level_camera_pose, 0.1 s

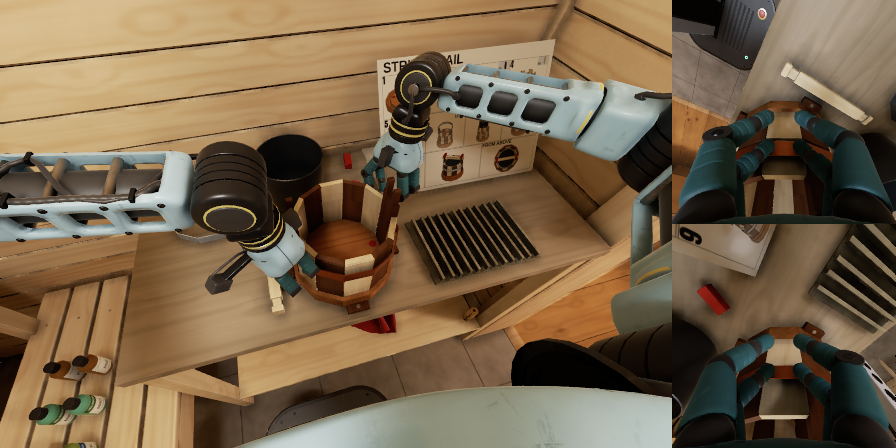R 100 433 383, -12 99 -12, 71 0 -71, 19, tips 18 -18 131, 19 18 131, -19 18 131, -19 -18 131. L -75 418 208, 11 99 11, -71 0 71, 20, tips 19 19 131, 19 -18 131, -19 -18 131, -19 18 131. Base. Head -15 54. Camera 1362, 0 81 58, 100 0 0
R525608346488599488571500429019t500500500i500500500m500500500r500500500 L481604302511599511429500571020t500500500i500500500m500500500r500500500 B500500500 E500500

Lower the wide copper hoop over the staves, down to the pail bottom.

R524609345487598488571500429019m500503500r500497501 L482607303512599512429500571021t500499500i500500501m500495500r500504502
